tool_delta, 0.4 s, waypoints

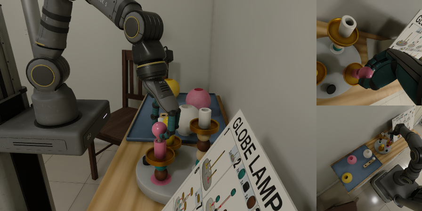R 0 242 463, -21 95 22, 57 31 -76, 26, tips 13 18 104, 18 57 105, 3 57 105. Base. Camera 410, -1 38 93, 100 3 0

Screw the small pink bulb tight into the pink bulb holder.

R498501500503527582485t501512498i499492498m501496498 B500500500
